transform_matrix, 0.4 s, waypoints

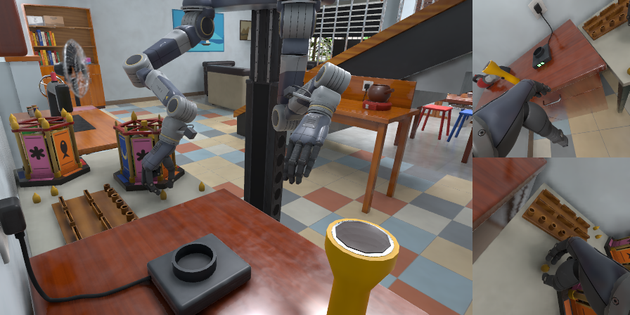R 489 16 782, -14 5 -99, 93 -34 -15, 26, tips 15 26 125, 24 67 126, 6 67 126, -10 40 66, -21 39 59. L 350 380 893, 0 0 -100, -100 0 0, 96, tips 15 12 123, 21 -106 124, 4 -106 125, -13 -107 122, -28 -104 102. Base. Camera 969 647 1181, -74 -56 -37, -60 80 1
right matrix: 0.340 0.929 -0.143 0.489 0.940 -0.336 0.052 0.016 0.000 -0.152 -0.988 0.782; gripper: 0.026; thumb: 0.015 0.026 0.125; index: 0.024 0.067 0.126; middle: 0.006 0.067 0.126; ring: -0.010 0.040 0.066; little: -0.021 0.039 0.059
left matrix: 0.000 -1.000 -0.003 0.350 -1.000 0.000 0.000 0.380 0.000 0.003 -1.000 0.893; gripper: 0.096; thumb: 0.015 0.012 0.123; index: 0.021 -0.106 0.124; middle: 0.004 -0.106 0.125; ring: -0.013 -0.107 0.122; little: -0.028 -0.104 0.102
base: 0.000 0.000 0.000

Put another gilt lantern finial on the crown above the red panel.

right matrix: 0.341 0.929 -0.142 0.489 0.940 -0.337 0.052 0.016 0.000 -0.152 -0.988 0.760; gripper: 0.000; thumb: 0.015 0.035 0.125; index: 0.024 0.057 0.126; middle: 0.006 0.057 0.126
left matrix: 0.000 -1.000 -0.002 0.350 -1.000 0.000 0.000 0.379 0.000 0.002 -1.000 0.893
